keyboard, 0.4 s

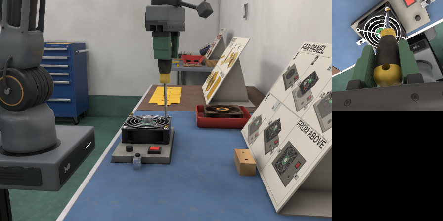R 1 48 722, 0 100 1, -45 1 -89, 31. Base. Camera 288, 0 25 97, 100 -1 0

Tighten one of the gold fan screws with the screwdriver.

> d1 q37 x10
